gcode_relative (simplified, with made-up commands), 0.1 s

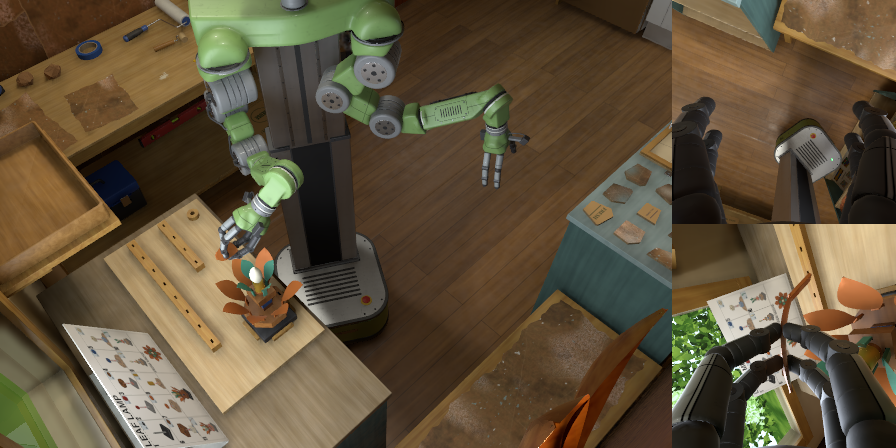R 422 -284 314, 18 -70 -69, -3 70 -72, 0, tips 19 -7 146, 18 5 146, -18 6 146, -18 -8 146. L 236 535 209, 8 19 -98, 77 -64 -6, 126, tips 18 74 147, 18 -74 147, -18 -74 147, -18 74 147. Base. Camera 1330 -107 1540, -60 7 -80, 20 98 -6

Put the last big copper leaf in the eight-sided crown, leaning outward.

T1 G91 G1 X-3.8 Y13.9 Z3.5 A0.8 B-1.4 C3.8 S0.0
T1 M100 (thumb) 0.2 1.0 -1.1
T1 M100 (index) -1.0 -0.1 -1.0
T1 M100 (middle) -1.0 0.7 0.4
T1 M100 (ring) 0.0 -1.3 0.3
